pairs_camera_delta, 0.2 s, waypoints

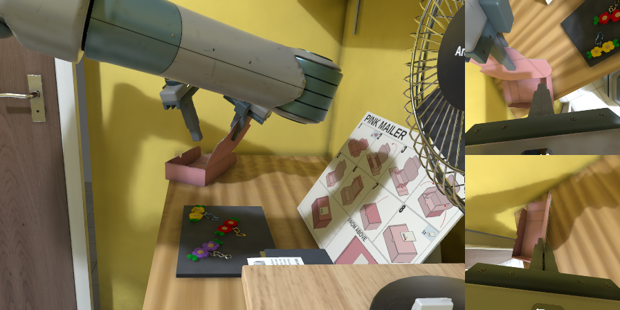R 3 -59 1090, -29 59 76, 79 59 -16, 2. L -98 -53 1030, 23 81 53, -35 58 -73, 0. Base. Camera 416, 5 -95 -30

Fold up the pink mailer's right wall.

R: position x=-1 y=+4 z=+2 rotation rx=+0.0 ry=+0.1 rz=-0.5 grip=-2 | L: position x=+41 y=+7 z=-44 rotation rx=+8.1 ry=+3.2 rz=-9.1 | base forward=+0 left=+0 turn_left=+0.0
